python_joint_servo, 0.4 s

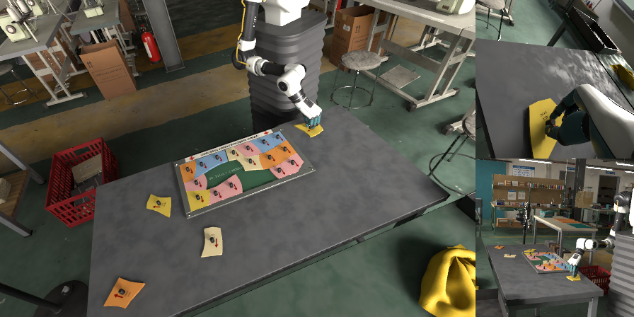R joints -16 12 113 18 -61 -12, 357 -251 23, 0 0 -100, 97 26 0, 1, tips 15 35 126, 16 60 126, 6 43 74, -10 40 66, -21 39 60. Torso joints 445. Base. Camera 845 -976 737, -58 38 -72, 65 75 -13
arm.servo_j([-0.273, 0.203, 1.978, 0.320, -1.061, -0.209])
arm.gripper.move(0.001)
arm.move_thumb(0.015, 0.035, 0.126)
arm.move_index(0.016, 0.060, 0.126)
arm.move_middle(0.006, 0.043, 0.074)
arm.move_ring(-0.010, 0.040, 0.066)
arm.move_little(-0.021, 0.039, 0.060)
torso.move(0.445)
base.move(0.000, 0.000, 0.000)

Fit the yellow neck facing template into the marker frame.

arm.servo_j([-0.273, 0.205, 1.989, 0.319, -1.072, -0.204])
arm.gripper.move(0.000)
arm.move_thumb(0.016, 0.044, 0.122)
arm.move_index(0.017, 0.052, 0.123)
arm.move_middle(0.006, 0.043, 0.071)
arm.move_ring(-0.010, 0.040, 0.063)
arm.move_little(-0.021, 0.039, 0.057)
